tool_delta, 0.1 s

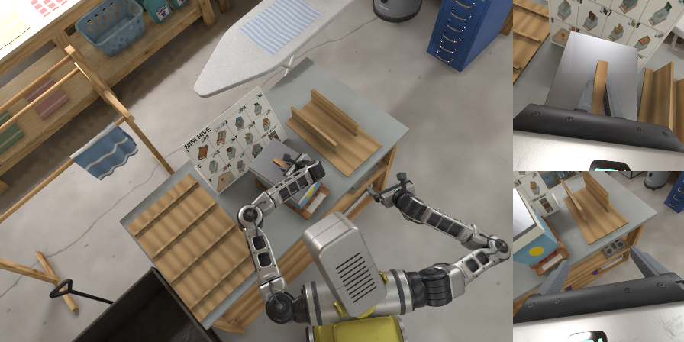R 239 1470 607, -28 65 71, 93 0 37, 110. L -127 1479 712, -56 69 46, 64 0 77, 20. Base. Camera 2486, -15 89 42, 99 16 0

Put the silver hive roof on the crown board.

R500500500500500500501 L500500500500500500514 B500500500
